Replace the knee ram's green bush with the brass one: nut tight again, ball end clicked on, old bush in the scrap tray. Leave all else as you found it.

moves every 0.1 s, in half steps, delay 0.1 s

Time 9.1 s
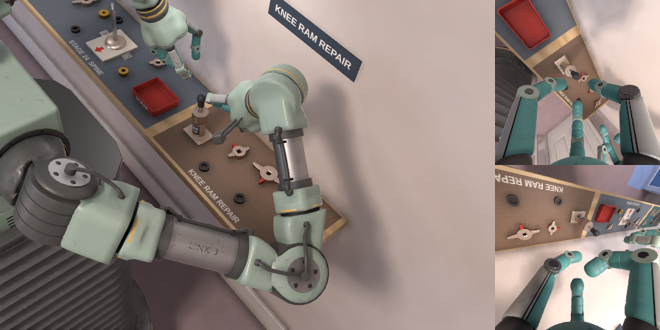C552 R517689431478581555471441575010t500500647i516510609m484509609e540681342 L490688464540591511567463564040t500528647i524486646m476486646e428657510

hold
hold
hold
R491522515503494501500 L501512497t500499500
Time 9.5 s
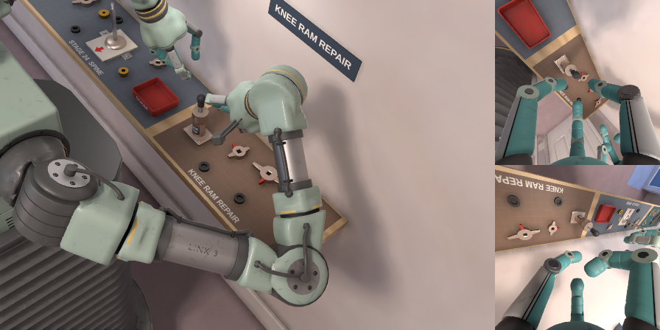C552 R518689431479581555471441575010t500500647i516510609m484509609e540681342 L490688463540591512567462564040t500528647i524486646m476486646e428657510

R485548530505488502500 L505526491499500498500t500491497i490506496m510506496
R476586551509480505500 L512542486t500497500i498501500m502501500
R472606568510476504500e454614554 L513546486498500496500t500490496i488507495m512507495
R469620574511472506500e442622562 L514544487t500502501i502499502m498499502
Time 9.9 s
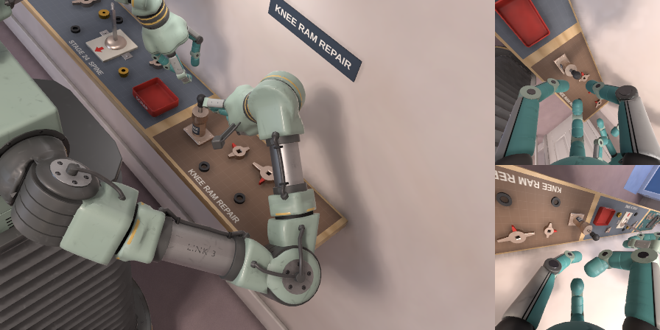C552 R515699437472579555466438571010t500500647i516510609m484509609e536694347 L491693461540591511567462564029t500523646i519489645m481489645e430663509

R466620573511474506500e434616560 L511536491t500503501i503498502m497498502
R468614562508482503500e434596550 L506522493499500498500
R467604551e438580539
R471586539e448562531
